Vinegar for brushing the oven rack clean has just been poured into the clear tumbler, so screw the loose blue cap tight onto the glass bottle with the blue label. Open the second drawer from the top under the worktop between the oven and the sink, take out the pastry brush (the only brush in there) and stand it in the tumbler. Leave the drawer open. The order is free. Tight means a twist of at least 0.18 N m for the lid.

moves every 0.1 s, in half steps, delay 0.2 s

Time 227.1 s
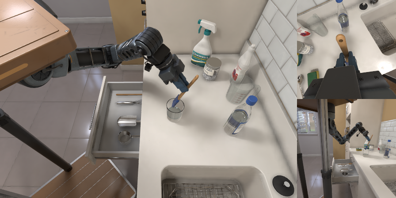C553 R532639358557581484473500404015e449645418

R504548499503500509500
R503542497502500507500
R501536496503500505500
R499530497
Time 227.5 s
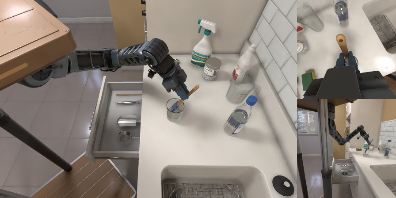C553 R534650358552584485473500404015e447648416

R498524499501500503500
R498518499501500503500
R499508497
R499500497
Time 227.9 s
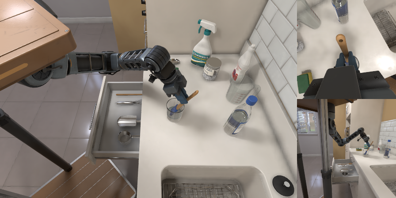C553 R534656358550586486473500404015e446651415

hold
hold
R499498497500500500527
hold
